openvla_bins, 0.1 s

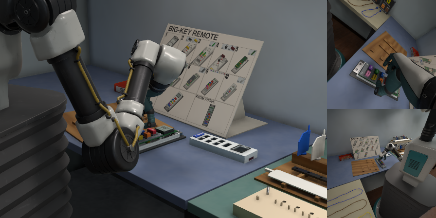R -69 46 1490, -2 95 31, -68 -24 70, 32, tips 16 15 109, 15 79 109, 6 44 74, -10 40 66, -22 39 59. Base. Camera 582, -1 -95 -32

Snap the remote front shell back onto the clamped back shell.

128 128 128 128 128 128 100 129 126 133 129 133 134 127 129 137 128 128 128 128 128 128 128 128 128
